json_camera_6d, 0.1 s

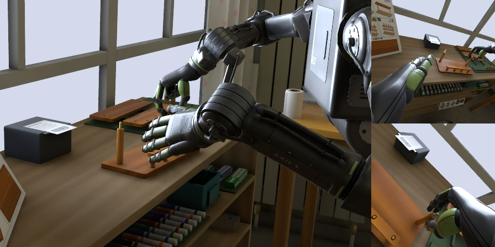R -38 -27 1554, -10 95 28, -97 -16 19, 19, tips 14 31 125, 24 64 126, 6 64 126, -10 43 56, -22 42 51. L 32 34 1090, 32 39 87, 92 8 -37, 29, tips 56 -104 74, 27 -143 97, 4 -153 102, -18 -145 97, -39 -122 87. Base. Camera 469, 6 -96 -26
{"right": {"position": [-0.038, -0.027, 1.554], "rotation": [-0.231, 0.253, -0.939, -0.968, -0.162, 0.194], "gripper": 0.019, "thumb": [0.014, 0.031, 0.125], "index": [0.024, 0.064, 0.126], "middle": [0.006, 0.064, 0.126], "ring": [-0.010, 0.043, 0.056], "little": [-0.022, 0.042, 0.051]}, "left": {"position": [0.032, 0.034, 1.090], "rotation": [0.217, -0.919, 0.329, 0.923, 0.084, -0.374], "gripper": 0.029, "thumb": [0.056, -0.104, 0.074], "index": [0.027, -0.143, 0.097], "middle": [0.004, -0.153, 0.102], "ring": [-0.018, -0.145, 0.097], "little": [-0.039, -0.122, 0.087]}, "base": [0.000, 0.000, 0.000]}

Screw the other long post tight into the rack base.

{"right": {"position": [-0.037, -0.028, 1.555], "rotation": [0.193, 0.266, -0.944, -0.975, -0.054, -0.214], "gripper": 0.026, "thumb": [0.015, 0.026, 0.125], "index": [0.023, 0.067, 0.126], "middle": [0.006, 0.067, 0.126], "ring": [-0.010, 0.041, 0.061], "little": [-0.021, 0.039, 0.056]}, "left": {"position": [0.032, 0.033, 1.090], "rotation": [0.217, -0.919, 0.329, 0.923, 0.083, -0.375], "gripper": 0.029, "thumb": [0.056, -0.104, 0.075], "index": [0.027, -0.142, 0.098], "middle": [0.004, -0.154, 0.102], "ring": [-0.018, -0.145, 0.097], "little": [-0.040, -0.124, 0.084]}, "base": [0.000, 0.000, 0.000]}
